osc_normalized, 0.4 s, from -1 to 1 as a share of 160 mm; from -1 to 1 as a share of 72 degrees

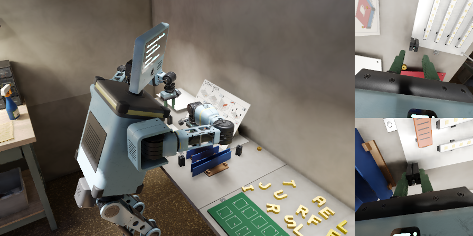R 440 -1 910, 1 0 -100, 0 100 0, 27. L 440 283 990, 0 0 -100, -100 0 0, 41. Base. Camera -341 -1061 1842, 46 73 -51, 85 -53 1

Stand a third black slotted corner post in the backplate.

[0.000, 0.000, -0.008, 0.000, 0.000, 0.000, 0.24, 0.000, 0.000, 0.000, 0.000, 0.000, 0.000, 0.25, 0.000, 0.000, 0.000]
